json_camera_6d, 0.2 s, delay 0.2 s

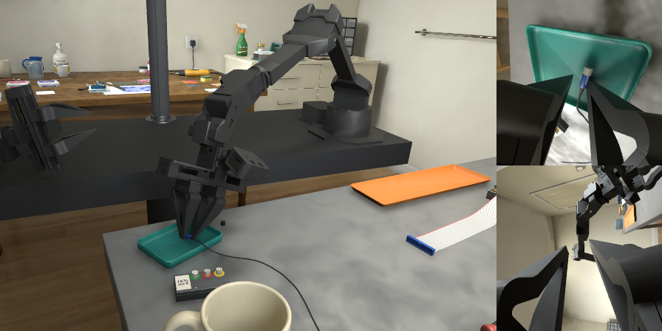R -255 -70 610, 98 -19 -4, 19 93 32, 24. L -90 103 588, -25 97 -4, 70 20 68, 16. Camera 337, 4 -93 -37
{"right": {"position": [-0.255, -0.070, 0.610], "rotation": [0.022, 0.327, -0.945, 0.194, 0.926, 0.325], "gripper": 0.024}, "left": {"position": [-0.090, 0.103, 0.588], "rotation": [-0.667, -0.144, 0.731, 0.703, 0.205, 0.681], "gripper": 0.016}}

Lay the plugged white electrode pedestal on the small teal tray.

{"right": {"position": [-0.255, -0.070, 0.610], "rotation": [0.023, 0.325, -0.945, 0.194, 0.926, 0.323], "gripper": 0.024}, "left": {"position": [-0.088, 0.101, 0.589], "rotation": [-0.666, -0.146, 0.732, 0.708, 0.186, 0.681], "gripper": 0.022}}
